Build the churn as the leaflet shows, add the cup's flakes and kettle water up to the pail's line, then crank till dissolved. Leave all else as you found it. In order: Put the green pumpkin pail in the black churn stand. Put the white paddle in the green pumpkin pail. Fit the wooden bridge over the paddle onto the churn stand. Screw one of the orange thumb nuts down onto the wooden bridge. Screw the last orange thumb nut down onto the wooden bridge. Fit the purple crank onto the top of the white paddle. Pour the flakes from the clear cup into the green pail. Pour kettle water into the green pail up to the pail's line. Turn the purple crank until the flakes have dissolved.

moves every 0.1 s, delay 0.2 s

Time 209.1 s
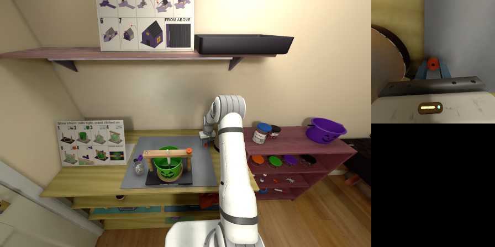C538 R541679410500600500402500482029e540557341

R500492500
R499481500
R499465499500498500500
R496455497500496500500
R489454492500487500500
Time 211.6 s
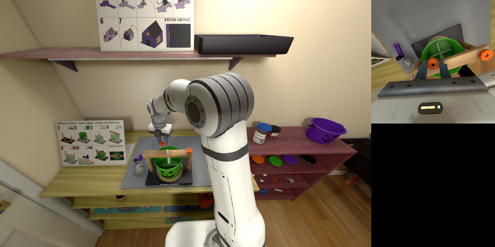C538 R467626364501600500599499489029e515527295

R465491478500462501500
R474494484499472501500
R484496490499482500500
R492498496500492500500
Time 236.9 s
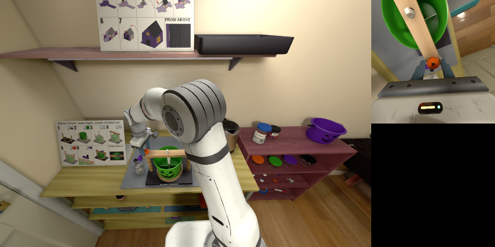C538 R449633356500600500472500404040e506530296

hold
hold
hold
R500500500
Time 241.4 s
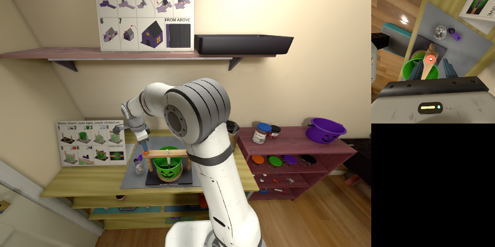C538 R447625358500600500436500577050e506530296

R489509512500457500500
R490510511500457500500
R490511510500457500500
R490512510500457500500
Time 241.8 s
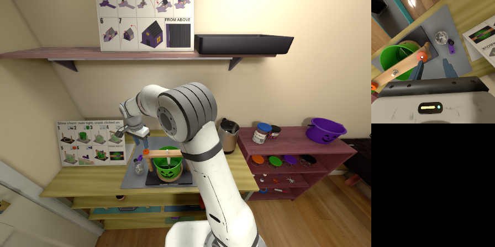C538 R442628363500600500404500528050e502534300

R490513510500456500500
R491513509500456500500
R492514509500457500500
R492514508499457500500
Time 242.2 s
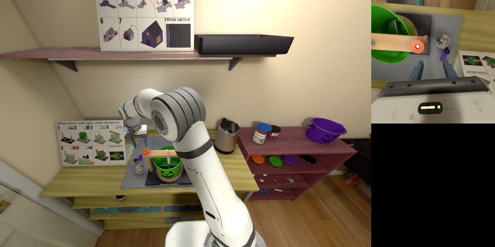C538 R438634367500600500406500467050e498538305

R491514508499456500500
R491514509500456500500
R492514509500457501500
R492514508500457500500
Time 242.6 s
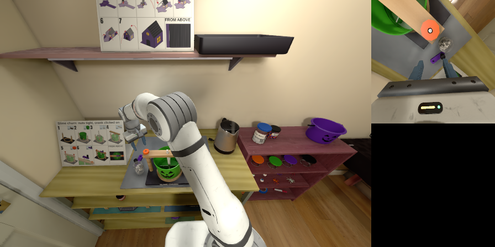C538 R435639370500600500443500418050e494542309

R492513509500457500500
R491514508500456500500
R491514509500457501500
R492514508500457500500
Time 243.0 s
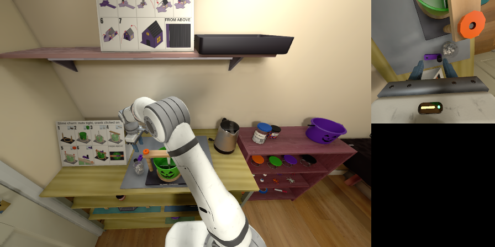C538 R431645374500600500500500400050e490547313

R492514509500457500500
R491514508500456500500
R491514509500456500500
R492514509500457500500
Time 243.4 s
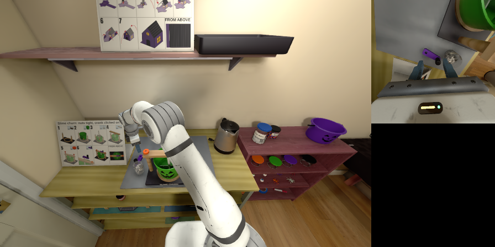C538 R428651377500600500558500419050e487553317

R492515508500458500500
R492516508500460501500
R494519506500469500500
R496522504500479500500
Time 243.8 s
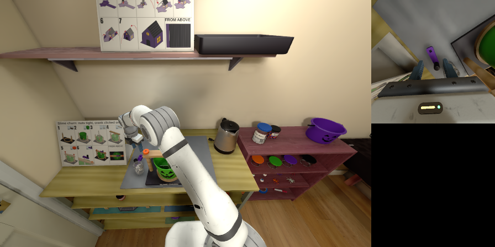C538 R424658381500600500594500466050e483559320

R498520502500489500500
R499515501
R500508500500499500500
hold
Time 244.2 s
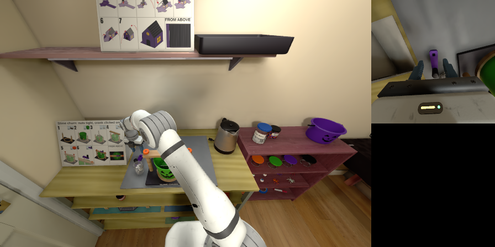C538 R423665382500600500599500485050e481564322

hold
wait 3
R502508501500501500500
R503516502
R502523501500501500500
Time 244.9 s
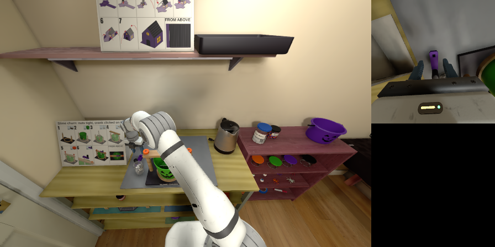C538 R423666382500600500599500485050e481564323

R500524500
R500522499
R500516500
R501508500
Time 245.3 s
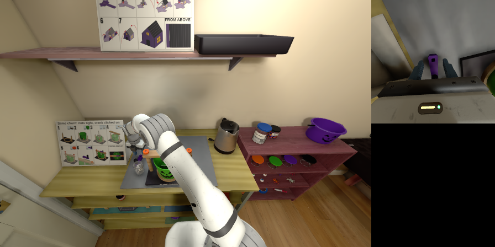C538 R424676382500600500599500484050e479569325

R500502500
hold
R500500500500500500467
hold
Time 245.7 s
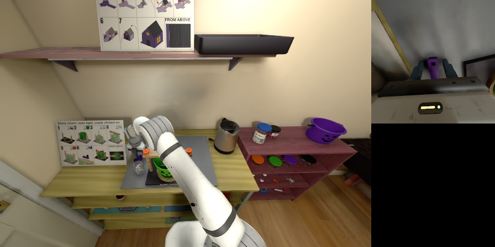C538 R424679382500600500599500484050e479570325

hold
hold
hold
hold
hold
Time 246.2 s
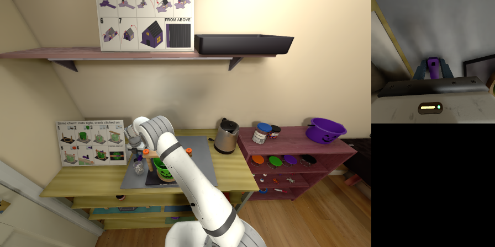C538 R424679382500600500599500484028e479570325

hold
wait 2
R500491500
R500481500
R500464500500502501500
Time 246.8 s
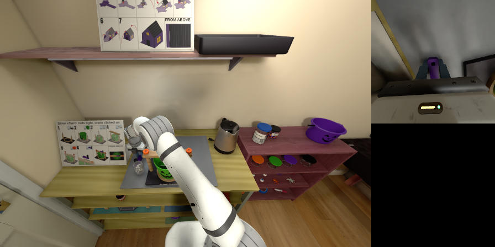C538 R424678382500600500599500484027e479570325

R502454499500504500500
R504452498500512500500
R507459496500522500500
R509468495500532500500
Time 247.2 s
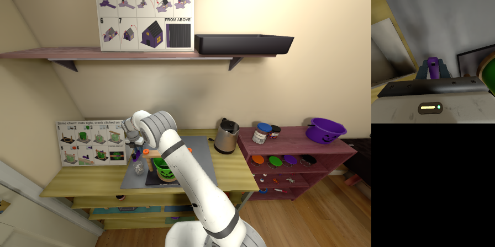C538 R425659382500600500596500473027e483561322

R512474495500538500500
R513478495500541500500
R513479494500542500500
R512478494500542500500
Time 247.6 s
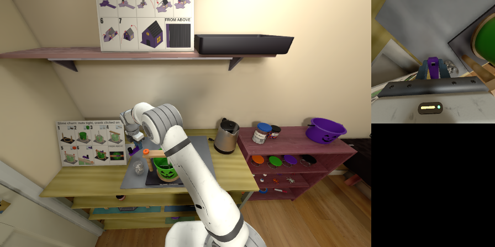C538 R429650380500600501574501432027e488553318

R512478494500542500500
R513478494499542500500
R513479494499542500500
R513480493500542500500
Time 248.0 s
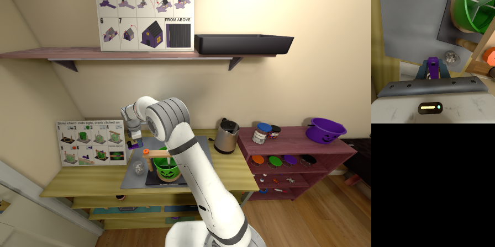C538 R434641378500600500523500403027e492547314

R514481493500542499500
R516482493500542499500
R517484493500542500500
R517486492500542500500
